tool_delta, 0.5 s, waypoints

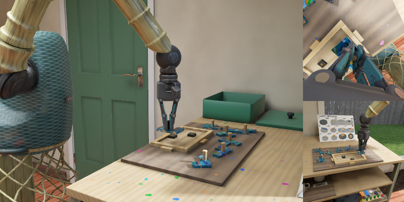R 58 268 1011, 0 100 -2, -100 0 0, 8. Base. Camera 370, 0 18 98, 100 1 0

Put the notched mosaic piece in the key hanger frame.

R495497505501499501492 B500500500
